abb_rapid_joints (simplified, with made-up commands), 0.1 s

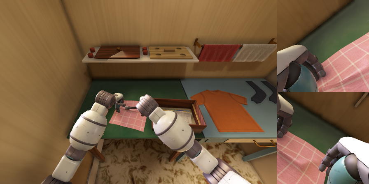R joints 42 21 -42 119 0 -96 52, 612 -36 56, 1 -1 -100, 99 -13 1, 33, tips 21 31 153, 30 84 154, 6 85 155. L joints 34 19 -20 111 12 -80 18, 674 140 20, 1 0 -100, -99 14 -1, 50, tips 22 -22 153, 30 -93 154, 6 -93 154. Torso joints 495. Base. Head 0 46. Camera 187 0 683, 70 0 -72, 0 -100 0
T_ROB_R: MoveAbsJ [41.6,21.1,-42.4,118.9,0.2,-95.8,51.8], v10, fine, tool0;
T_ROB_R: g_MoveTo 33.1;
T_ROB_R: Set_thumb [21.3,31.1,152.8];
T_ROB_R: Set_index [30.1,84.5,154.4];
T_ROB_R: Set_middle [5.8,84.8,154.6];
T_ROB_L: MoveAbsJ [33.6,18.5,-19.7,111.1,12.0,-79.7,17.7], v10, fine, tool0;
T_ROB_L: g_MoveTo 50.3;
T_ROB_L: Set_thumb [21.7,-22.3,152.8];
T_ROB_L: Set_index [29.8,-92.7,154.1];
T_ROB_L: Set_middle [5.6,-93.5,153.8];
Set_torso [494.6];
Set_base [0.0,0.0,0.0];
Set_head [-0.1,45.7];

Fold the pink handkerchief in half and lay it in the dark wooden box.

T_ROB_R: g_MoveTo 33.5;
T_ROB_R: Set_thumb [21.1,31.0,152.8];
T_ROB_R: Set_index [30.1,84.6,154.4];
T_ROB_L: MoveAbsJ [33.6,18.6,-19.6,111.2,12.0,-79.5,17.7], v20, fine, tool0;
T_ROB_L: g_MoveTo 49.0;
T_ROB_L: Set_thumb [21.7,-23.9,152.8];
T_ROB_L: Set_index [29.8,-92.5,154.1];
T_ROB_L: Set_middle [5.6,-92.8,153.9];
